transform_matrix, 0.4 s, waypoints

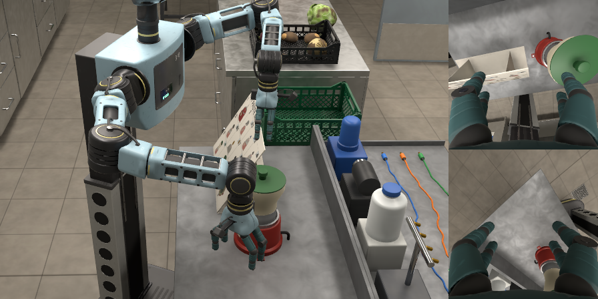R 496 -428 319, 0 0 -100, -96 27 0, 90, tips 18 -53 131, 19 53 131, -19 53 131, -19 -53 131. L 392 112 347, 0 0 -100, 21 -98 0, 112, tips 19 67 130, 19 -67 130, -19 -67 130, -19 67 131. Base. Camera 813 -1420 1292, -29 79 -55, 93 36 2
right matrix: -0.269 -0.963 0.001 0.496 -0.963 0.269 0.003 -0.428 -0.003 0.000 -1.000 0.319; gripper: 0.090; thumb: 0.018 -0.053 0.131; index: 0.019 0.053 0.131; middle: -0.019 0.053 0.131; ring: -0.019 -0.053 0.131
left matrix: 0.978 0.207 0.003 0.392 0.207 -0.978 -0.003 0.112 0.002 0.004 -1.000 0.347; gripper: 0.112; thumb: 0.019 0.067 0.130; index: 0.019 -0.067 0.130; middle: -0.019 -0.067 0.130; ring: -0.019 0.067 0.131
base: 0.000 0.000 0.000

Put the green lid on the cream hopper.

done
